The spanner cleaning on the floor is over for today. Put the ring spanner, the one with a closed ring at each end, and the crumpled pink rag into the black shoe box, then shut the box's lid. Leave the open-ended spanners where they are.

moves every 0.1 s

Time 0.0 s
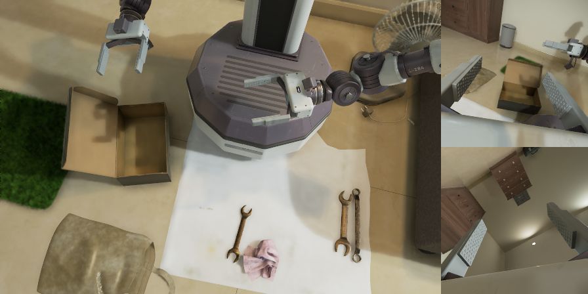C566 R432686386489507401596474488104e441623485 L517682361401507486486503599104e631631365

R500499500500500500490 L500500500500500500489
R501498499 L505499498501499499500
R501496496501500499481 L513499496503497497479
R502494492502500497500 L525498492507494493500
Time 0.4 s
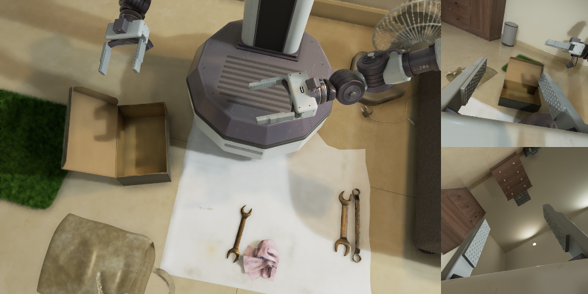C566 R432685385489508401596473488086e440622485 L520682360402511484484501599084e633630365

R502491489503500496484 L535498488510491490483
R503489485503499495500 L543498485511490488500
R504487482504499494485 L546498484512489488483
R503484479505500494500 L547498483512488488500
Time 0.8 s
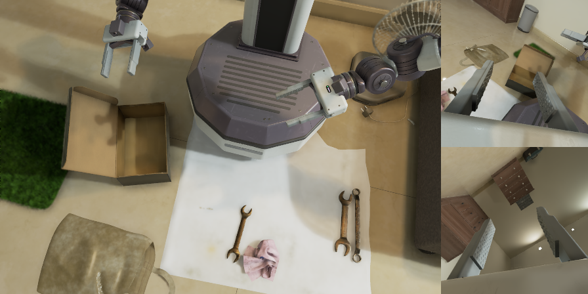C566 R433680378491514401593467487066e435619485 L538681353409531473468488594062e646618366

R504484479505500493485 L547499484512488488483
R504483478505500493500 L547500483511488488500
R504483477505500493485 L548502483511487488483e521466504
R503483477505500493500 L548503483511486489500e518467504
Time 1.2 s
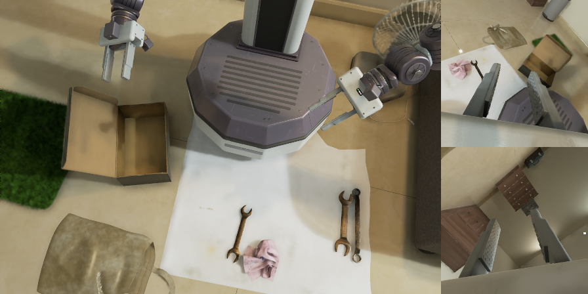C566 R434674369492522403590459483047e428615482 L558682346422551464449481584040e657603369

R504483477505500493485 L548504483510485489484e516469505
R504483477506500493500 L549506483510485489500
R504483478506500493500 L548507483509485489500
R504483478506500493500 L549507483509484489500
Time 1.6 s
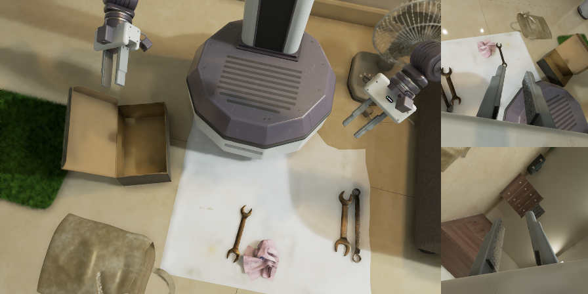C566 R436667359495531405585451479036e421611477 L578684339440567457429479567028e663591371

R504483478505500493500 L549508482508483489500
R504483478505501493500 L549509482507483489500
R504483478506501493500 L549511482507483489500
R504483479506501493500 L550512482506483489500
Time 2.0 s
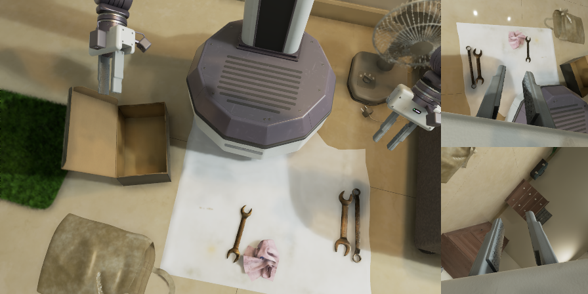C566 R438660349497539408579445474036e415609470 L599689332462580453412485546028e666584373

R503484480505501494500 L549512482506483489500
R503486483504501495500 L547512483505483490500
R502488487503500496500 L546512484504483490500
R502491490503500496500 L539510487504486492500
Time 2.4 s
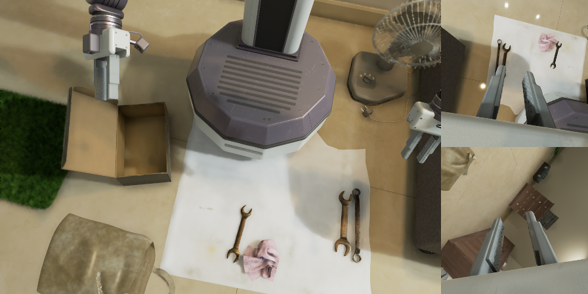C566 R439655343499544410575441470036e410607462 L618694325485587452403496523028e666581373

R501493493 L529507491503489494500
R501496496501500499500 L516503495502494496500
L506501498
R500499500 L501499500
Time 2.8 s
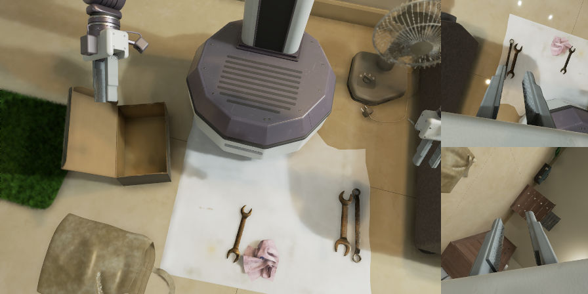C566 R439653341500546411574440469036e408606459 L624695323493588454401500515028e666581372

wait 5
L499499501
hold
hold
hold
R500501501 L500501501
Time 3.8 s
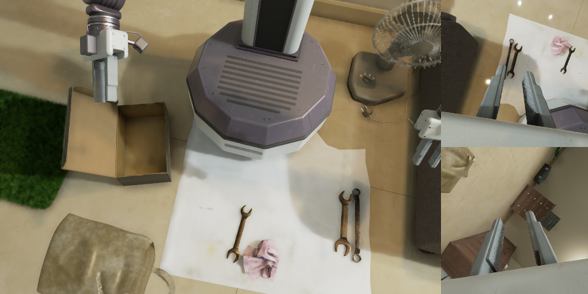C566 R439653341500546411574440469036e408606459 L624695323493588454401500515028e666581373

R500503501e499503499 L500503501e500503498
R500507501e499507499 L500506501e500507498
R500510500e499511499 L500509500e500511500
R500513500e500514499 L500513501e500515500
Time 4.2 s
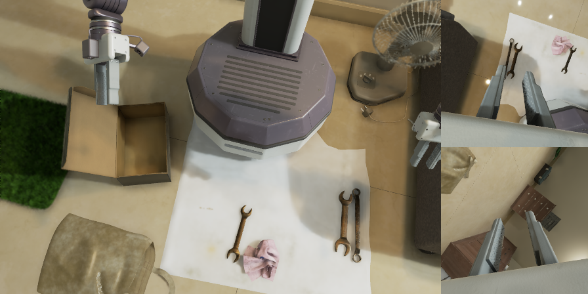C566 R439657341500546411574440469036e408609459 L624699323493588454401500515028e666584372

R500517501e500518499 L500517501e500518500
R500520501e500521500 L500520500e500521500
R500523501e501523500 L500523500e499524499
R500525500e503525500 L500526500e498525498
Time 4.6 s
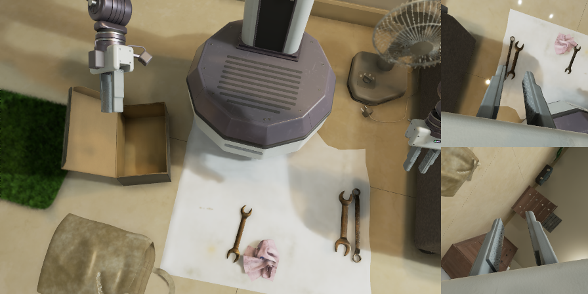C566 R439666341500546411574440469036e408617459 L624708323493588454401500515028e666592372

R500523500e502523500 L500523500e499523498
R500522501e501522500 L500522500e499522499
R500520501e500521500 L500520500e500521500
R500521501e500521500 L500520501e500521500
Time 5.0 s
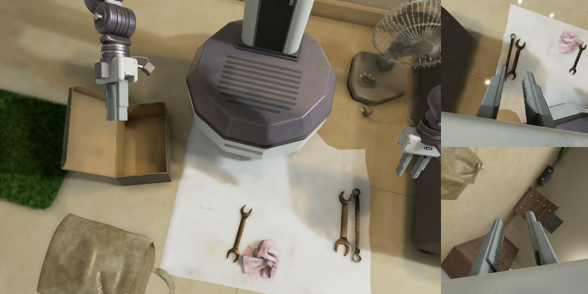C566 R439676341500546411574440469036e409627459 L624718323493588454401500515028e665602372

R500519501e499520499 L500518501e500520500
R500520501e499521499 L500519501e500521500
R500520500e500522500 L500521501e500522500
R500520500e500522500 L500521500e500522500
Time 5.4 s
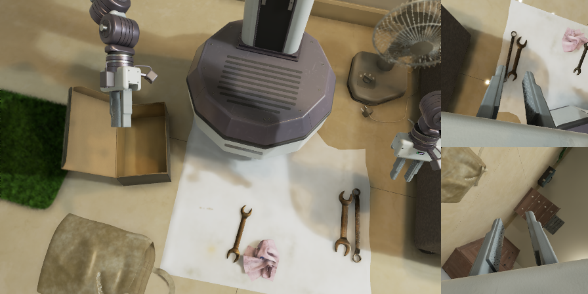C566 R439684341500546411574440469036e409635459 L624726323493588454401500515028e665610372

R500521500e500522500 L500521500e500523500
R500521501e499521499 L500521500e500522500
R500522501e500522500 L500521501e500522500
R500521501e500522500 L500521500e500522500
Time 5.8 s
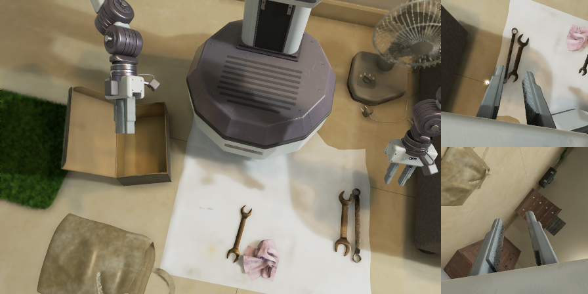C566 R439694341500546411574440469036e409644459 L624735323493588454401500515028e665620372

R500522500e501523500 L500522501e500523500
R500521500e500522500 L500521500e500522500
R500521501e500522500 L500521500e500522500
R500522501e500522500 L500521500e500522499
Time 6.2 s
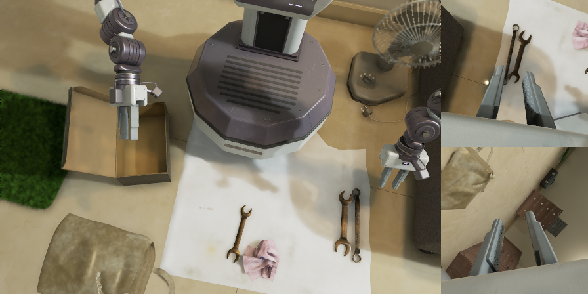C566 R439703341500546411574440469036e409654459 L624745323493588454401500515028e665629372

R500521500e500522499 L500521501e500522500
R500521500e500522499 L500520500e500522500
R500521501e500522500 L500521501e500522500
R500521501e499521500 L500521500e500522500
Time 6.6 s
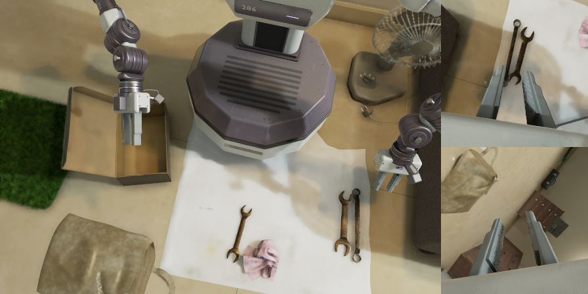C566 R439712341500546411574440469036e409663459 L624754323493588454401500515028e665638372

R500522500e500522500 L500522500e500523500
R500520500e500521499 L500520500e500521500
R500521501e501522500 L500521500e500522499
R500521501e500522500 L500521500e500522499
